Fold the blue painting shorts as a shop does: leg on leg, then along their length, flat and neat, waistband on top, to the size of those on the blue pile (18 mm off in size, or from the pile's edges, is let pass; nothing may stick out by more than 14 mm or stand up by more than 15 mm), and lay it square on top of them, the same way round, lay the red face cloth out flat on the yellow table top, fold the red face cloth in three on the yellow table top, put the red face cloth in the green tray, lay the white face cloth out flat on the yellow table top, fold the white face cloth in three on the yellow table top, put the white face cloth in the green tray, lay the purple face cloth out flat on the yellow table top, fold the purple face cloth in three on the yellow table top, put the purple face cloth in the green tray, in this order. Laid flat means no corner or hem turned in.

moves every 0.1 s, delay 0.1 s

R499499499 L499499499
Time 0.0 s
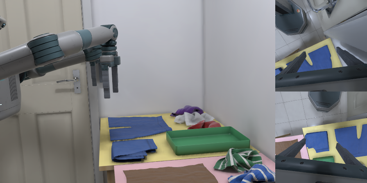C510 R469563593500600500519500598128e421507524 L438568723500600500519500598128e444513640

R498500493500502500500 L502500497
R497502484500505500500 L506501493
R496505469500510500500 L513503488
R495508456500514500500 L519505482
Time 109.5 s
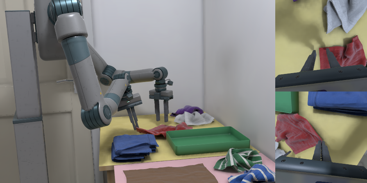C510 R494617642522596516404524489003e456574553 L530620680501600500578499438042e453555719

R499499500 L499506499500504500497
hold
hold
hold
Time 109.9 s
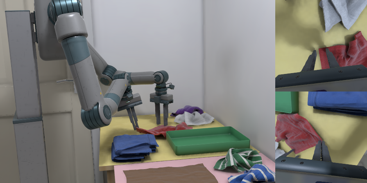C510 R494617642522596516404524489003e456574553 L530624680500600500574500433039e454555718

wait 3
L499500500
L499501500
L499502500
L499503499
L499503499
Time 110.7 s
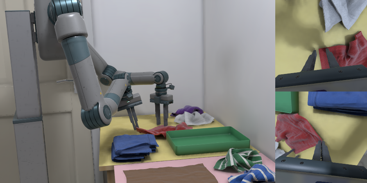C510 R494617642522596516404524489003e456574553 L530625680500600500574500433039e454555718

hold
L499502500
L499502500
L499503500
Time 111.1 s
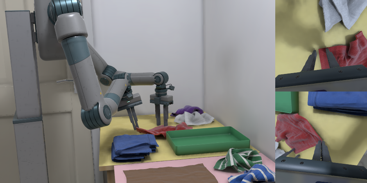C510 R494617642522596516404524489003e456574553 L530626679500600500574500433039e454555718

hold
L499501500
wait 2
L499502500500500501495
L500502499
L500501499500500500493
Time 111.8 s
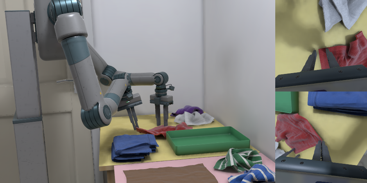C510 R494617642522596516404524489003e456574553 L530626679500600500574500433035e454556718

L500501499
L500501499500500500493
hold
L500501499501500501494
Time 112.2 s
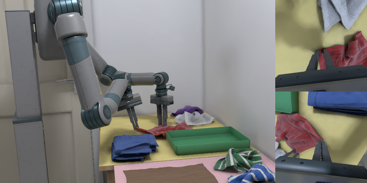C510 R494617642522596516404524489003e456574553 L531626679501600499574499433021e454555717

L501501498
L501501498501499500495
hold
L500501499500500500497
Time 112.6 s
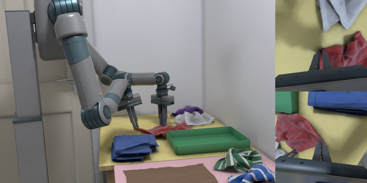C510 R494617642522596516404524489003e456574553 L531626678500600500574500433010e455555716

L501502499
L501501499
L501501498
hold
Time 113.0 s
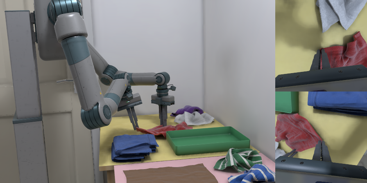C510 R494617642522596516404524489003e456574553 L532626678500600500574500433006e455555716

hold
hold
hold
L499502499e499503494
Le495509486
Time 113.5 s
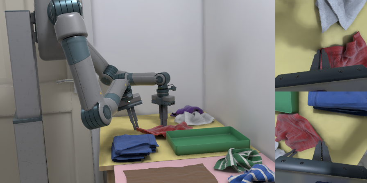C510 R494617642522596516404524489003e456574553 L532626678500600500574500433006e456555715

Le492513478
Le491515473
Le491515471
Le491513470
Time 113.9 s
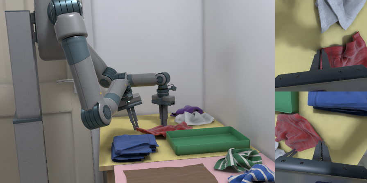C510 R494617642522596516404524489003e456574553 L532626677500600500574500433006e453558710

hold
hold
hold
hold
